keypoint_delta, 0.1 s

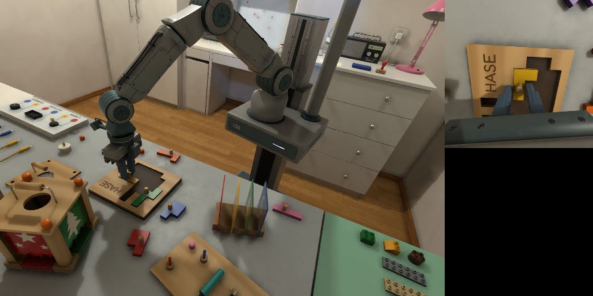R -241 515 557, 0 100 1, 30 -1 95, 26. Base. Camera 560, 6 58 82, 99 -10 0

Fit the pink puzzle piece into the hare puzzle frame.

R511480510497499490504499508 B500500500
